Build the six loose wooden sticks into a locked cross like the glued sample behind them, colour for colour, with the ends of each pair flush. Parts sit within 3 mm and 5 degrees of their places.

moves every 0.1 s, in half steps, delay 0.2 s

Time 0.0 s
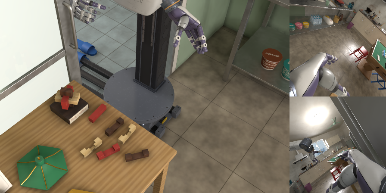C551 R463703529594515471478461410096t515488623i521606624m504606625r487607622l472604602e420761627 L547683458502550414410462476096t515512623i521394624m504394625r487393622l472396602e595625511

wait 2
Li501500500r500511501l500502501
Li502500500m501500500r500542494l502524507
Li502500500m502500500r502563467l506554496
Lr503550448l507560468
Ll505538455
Ll501511465
Ll500500486
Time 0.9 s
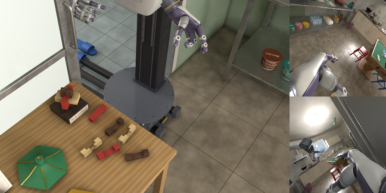C551 R463703529594515471478461410096t515488623i521606624m504606625r487607622l472604602e420761627 L547683458502550414411462476096t515512623i523395624m506394625r489457590l477451597e595625511

Lt500499500i500501500m500501500r500499495l500499494
L501504497501498504500t500488501i500515501m500512500
L502512495501494510500
L505522490503488520500t500486501i501513500m500512500
L507530485506482530500t500488500i501511500m500512500
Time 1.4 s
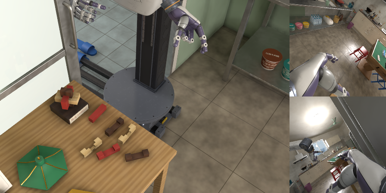C551 R463703529594515471478461410096t515488623i521606624m504606625r487607622l472604602e420761627 L547684458502551414411462476095t515509624i523400625m506397625r490460567l478461560e595626511

L510534480508480533500t500487500i500512500m500512500
L510536480508480533500t500488500i500512500m500512500
L508536482506480534500t500489500i500507500m500512500
L508536482507480536500t500491500i500505500m500505500
L506536481508478535500t500498500i500504500m500505500
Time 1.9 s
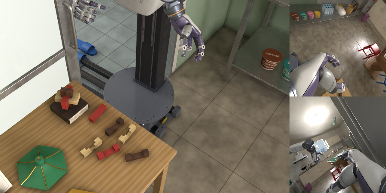C551 R463703529594515471478461410096t515488623i521606624m504606625r487607622l472604602e420761627 L549692454502555417429442460050t515486624i524423625m506420625r490460566l478461560e604637507

L504538482510478535500t500497500m501503500
L500540481508478533500t500497499i500502499m500504499
L498542482508480533500t501487498i499507499m500507498r500500497l501499498
L493542481510480533500t500496500i500502500m500503500r500500499l500500499
L491542482510478535500t500503501i500498501m500498501r500500501l500500501
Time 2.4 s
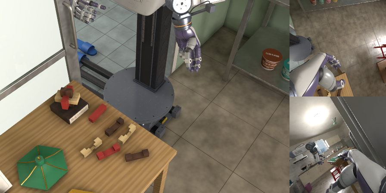C551 R463703529594515471478461410096t515488623i521606624m504606625r487607622l472604602e420761627 L550701450500560420455429447037t515479624i524428625m506427625r490460566l478461560e610649505

L488544483510478535500l500500501
L483546483511478532500r500500501
L481546481511478532500
L477548483511478532500
L473546484513480531500
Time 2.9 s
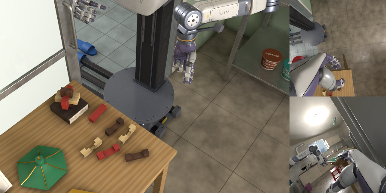C551 R463703529594515471478461410096t515488623i521606624m504606625r487607622l472604602e420761627 L548712445496566425488425435036t515478625i524428626m506427625r490460566l479461560e614663502

L469548486514480533500
L465548485515478531500
L460550484515478531500
L454550485517478530500
L450552486517478530500
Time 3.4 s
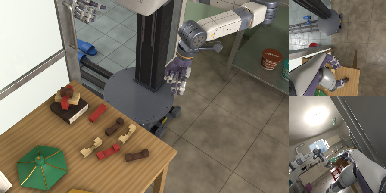C551 R463703529594515471478461410096t515488623i521606624m504606625r487607622l472604602e420761627 L541724441490572431521434428037t515479625i524428626m506427625r490460566l479461560e614673499

L441552489520478531500
L438552488519480529500
L430552489521480529500
L426552490520478527500
L415552494522478526500
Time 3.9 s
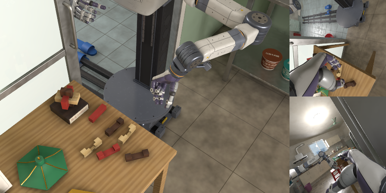C551 R463703529594515471478461410096t515488623i521606624m504606625r487607622l472604602e420761627 L527737438483579441550455426037t515479625i524428626m506427625r490460566l479461560e610692494

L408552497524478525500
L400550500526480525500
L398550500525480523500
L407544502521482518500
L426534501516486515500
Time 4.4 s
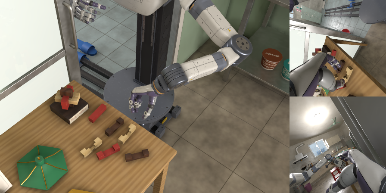C551 R463703529594515471478461410096t515488623i521606624m504606625r487607622l472604602e420761627 L503752437473585455572486432037t515479625i524428626m506427625r490460566l479461560e593719487

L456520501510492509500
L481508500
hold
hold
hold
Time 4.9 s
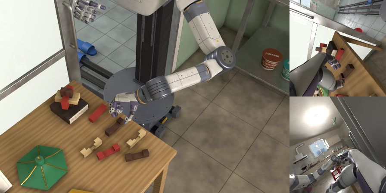C551 R463703529594515471478461410096t515488623i521606624m504606625r487607622l472604602e420761627 L490758437469587461578500437037t515479625i524428626m506427625r490460566l479461560e585726486

L501504504
L501510508
L501516515
L502520516
L502524516
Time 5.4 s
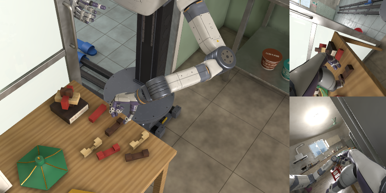C551 R463703529594515471478461410096t515488623i521606624m504606625r487607622l472604602e420761627 L490759438469587461578500437037t515479625i524428626m506427625r490460566l479461560e585726487

L500524513
L499528509
L499528504
L500524500
L500518500
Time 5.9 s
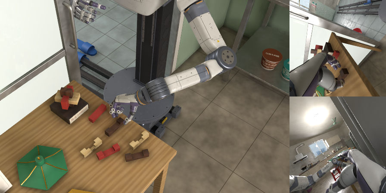C551 R463703529594515471478461410096t515488623i521606624m504606625r487607622l472604602e420761627 L490765441469587461578500437037t515479625i524428626m506427625r490460566l479461560e587728489

hold
hold
hold
Lt500494500i500506500m500505500
hold
Lt500494500i500506500m500505500
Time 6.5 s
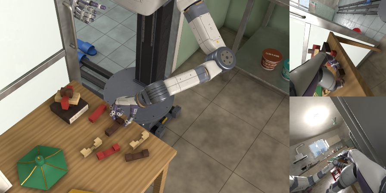C551 R463703529594515471478461410096t515488623i521606624m504606625r487607622l472604602e420761627 L490768441469587461578500437036t515479625i524428626m506427625r490460566l479461560e587729490

Lt500495500i500506500m500505500
Lt500495500i500506500m500505500
Lt500495500i500506500m500505500
Lt500500499i500501500m500505500
Lt500495498i500504498m500502499
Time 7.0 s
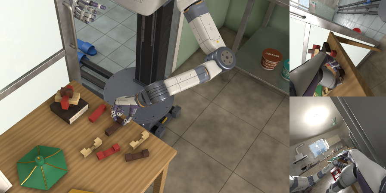C551 R463703529594515471478461410096t515488623i521606624m504606625r487607622l472604602e420761627 L490768441469587461578500437020t515471625i524437626m506436626r490460566l479461560e587729490

Lt501486496i499508497m500504497r500500498l500500498
Lt502478493i498511496m500507496r500500497
Lt502476492i498511496m500509496r500500497l501500497
Lr500500497
Li498512496r500500497l501499497
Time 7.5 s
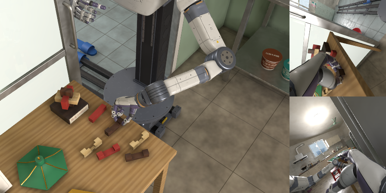C551 R463703529594515471478461410096t515488623i521606624m504606625r487607622l472604602e420761627 L490768441469587461578500437017t515469624i524438625m506437625r490460564l479461558e587729490

Lr500500497
Lt503478492r500500497l500500498
L500498500r500500497l500500498
L500488500
L499476498503498501500
L497464497510494499500t504478493m499510496r499499498l500499498
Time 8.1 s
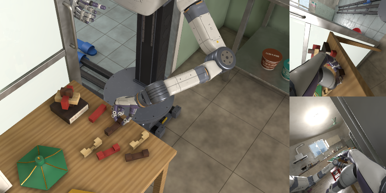C551 R463703529594515471478461410096t515488623i521606624m504606625r487607622l472604602e420761627 L490768441469587461578500437016t515469624i524438625m507437625r490460559l479460554e587729490

L494462496518490498500
L489466493528488494500
L488478491534484494500r500498499l500499499
L488482490536482493500
L488484490536482493500
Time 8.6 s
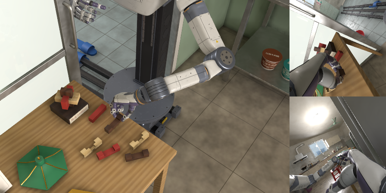C551 R463703529594515471478461410096t515488623i521606624m504606625r487607622l472604602e420761627 L489760440473592472582507443017t515469624i524438625m506438625r490459557l478459551e582727485

L488484490535482492500
L488484491535482492500
L488484490536482493500e470490481
L488484490534482494500
L488486490534482494500
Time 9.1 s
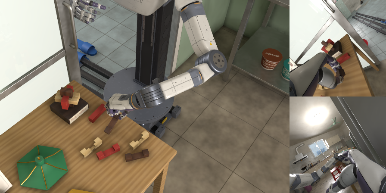C551 R463703529594515471478461410096t515488623i521606624m504606625r487607622l472604602e420761627 L486757439481598496590516459016t515469624i524438625m506438625r490457556l478458551e575727481

L490486491536482493500
L490486491536482493500
L490486489535482492500
L488486490535484492500
L488486490536482493500
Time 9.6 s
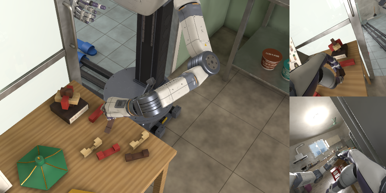C551 R463703529594515471478461410096t515488623i521606624m504606625r487607622l472604602e420761627 L484753437484596524596521480016t515469624i524438625m506438625r490457556l478458551e567725477

L490488491536482493500
L492488490534482494500
L490488491534482494500
L490488491536482493500
L490488491535482492500
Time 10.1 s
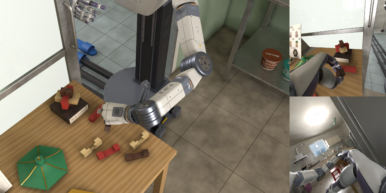C551 R463703529594515471478461410096t515488623i521606624m504606625r487607622l472604602e420761627 L481749436483585549598519501016t515469624i524438625m506438625r490457556l478458551e560723474

L490488491536482493500
L491488493536482493500
L491490493536482493500
L491494493534484494500
L491506493533484492500
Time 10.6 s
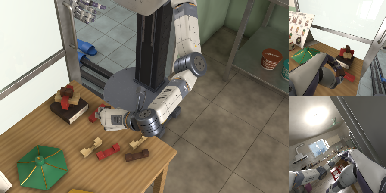C551 R463703529594515471478461410096t515488623i521606624m504606625r487607622l472604602e420761627 L479746435477567571597510521016t515469624i524438625m506438625r490457556l478458551e554722473

L494526496524488496500
L497542497512494498500
L500534500504498499500
L500514500
hold
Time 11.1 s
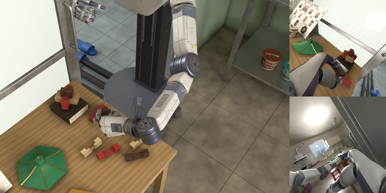C551 R463703529594515471478461410096t515488623i521606624m504606625r487607622l472604602e420761627 L477749434471550581594501533016t515469624i524438625m506438625r490457556l478458551e550724473

hold
hold
L499506498
L499510498502498499500
L498512501504498499500
L500512500
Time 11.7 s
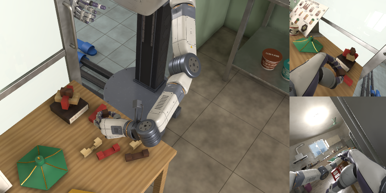C551 R463703529594515471478461410096t515488623i521606624m504606625r487607622l472604602e420761627 L477751433471550582594500533016t515469624i524438625m506438625r490457556l478458551e549724473

L500510500502500499500
L500508500
hold
hold
hold
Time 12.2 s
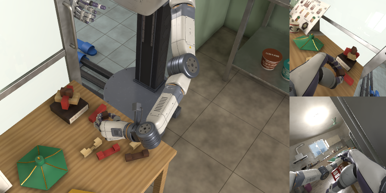C551 R463703529594515471478461410096t515488623i521606624m504606625r487607622l472604602e420761627 L476753433471549582594499534016t515469624i524438625m506438625r490457556l478458551e548724474

Lt501489497i499506499m500505499
Lt500501500i500501500m500501500
Lt500502500i500498500m500498500
Lt500504500i500496500m500496500
Lt500509500i500489500m500490500r500501502l500501501
Lr500503503l501502505
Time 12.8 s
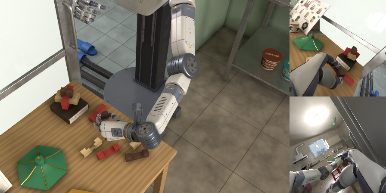C551 R463703529594515471478461410096t515488623i521606624m504606625r487607622l472604602e420761627 L476753434471549582594499534020t516472625i524437626m507437625r490457556l478458551e548724474

Lt500505500i500495500m500495500r500502506l500501504
Lr500501504l501502504
Lt500499500r500500503l500501504
Lr500500502l501501504
Lr500500502
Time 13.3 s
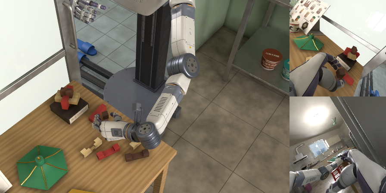C551 R463703529594515471478461410096t515488623i521606624m504606625r487607622l472604602e420761627 L476754434471549582594499534038t515480625i524427626m507427625r490460561l478460555e548724474

Lr500500502
Lr500500502l500500501
Lr500500502
hold
L500498500
L500488500
L500474500
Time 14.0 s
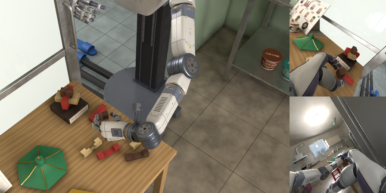C551 R463703529594515471478461410096t515488623i521606624m504606625r487607622l472604602e420761627 L476754434471549582594499534036t515479625i524428626m507427625r490460566l479461560e548724474

L500452500e517486494
L502438499500498500500e525484493
L514444491499488496500e546488498
L526464484495476491500
L535490479493468488500
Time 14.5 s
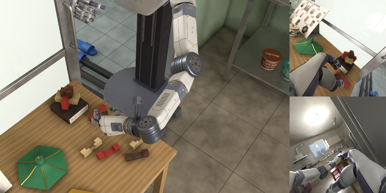C551 R463703529594515471478461410096t515488623i521606624m504606625r487607622l472604602e420761627 L477744433470549582594498535036t516479625i524428626m507427625r490460566l479461560e551722473

L537508478493464486500
L537518478493462486500
L537518478491462486500
L537518478491462486500
L537518478493462486500
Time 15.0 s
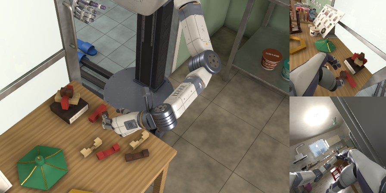C551 R463703529594515471478461410096t515488623i521606624m504606625r487607622l472604602e420761627 L485743428455558568579491560036t516479625i524428626m507427625r490460566l479461560e569723476

L537518478493462486500
L535520479493462486500
L535520479491462486500
L535518479491464486500
L535518479493464486500
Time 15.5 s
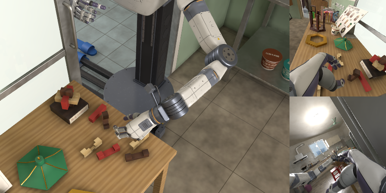C551 R463703529594515471478461410096t515488623i521606624m504606625r487607622l472604602e420761627 L493748422444568547554487583036t516479625i524428626m507427625r490460566l479461560e585720482

L535520479493462486500
L533520480491462486500
L533520480491462486500
L533518480493464486500
L534520477493462486500
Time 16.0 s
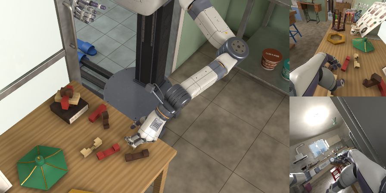C551 R463703529594515471478461410096t515488623i521606624m504606625r487607622l472604602e420761627 L502754416441578523523489597036t516479625i524428626m507427625r490460566l479461560e595715486

L532520478493462486500
L532520478493462486500
L530520478493462486500
L529518479493464486500
L524516483493470488500
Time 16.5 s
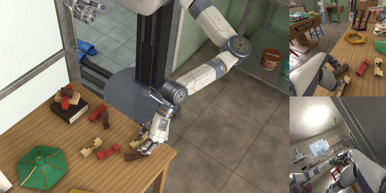C551 R463703529594515471478461410096t515488623i521606624m504606625r487607622l472604602e420761627 L511759409448585499490494599036t515479625i524428626m507427625r490460566l479461560e597714488

L519512487495476491500
L511508494
L505502496499496496500
hold
hold
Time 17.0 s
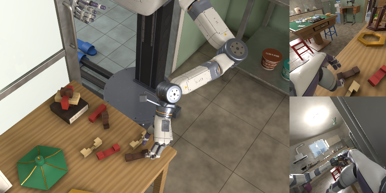C551 R463703529594515471478461410096t515488623i521606624m504606625r487607622l472604602e420761627 L516762406456589486470500595036t516479625i524428626m507427625r490460566l479461560e595718488

hold
L499510503
L499518503
L499524503
L500524500
L500526500
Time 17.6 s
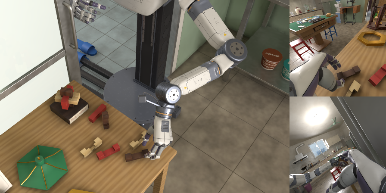C551 R463703529594515471478461410096t515488623i521606624m504606625r487607622l472604602e420761627 L516763406457589486470500595036t516479625i524428626m507427625r490460566l479461560e595718488

L500522500
L500514500
L500506500
hold
hold
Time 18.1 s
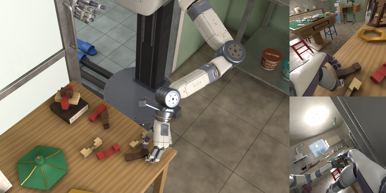C551 R463703529594515471478461410096t515488623i521606624m504606625r487607622l472604602e420761627 L516768406457589486470500595036t515479625i524428626m507427625r490460566l479461560e594721489

Lt499494499i500507499m500505500
hold
Lt500495500i500506500
Lt500497500i500504500m499505500
Lt500497500i500505500
Lt500497500i500506500m500505500
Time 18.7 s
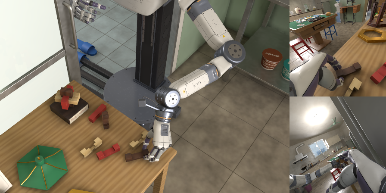C551 R463703529594515471478461410096t515488623i521606624m504606625r487607622l472604602e420761627 L516769406457589486470500595026t515473624i524434625m507431625r490460566l479461560e594721489

Lt500496500i500503500m500505500
Lt500501500i500499500m500505500
Lm500505500
Lt501494499i499505499m500502499
Lt501484496i498510498m499504498r500499498l500499498
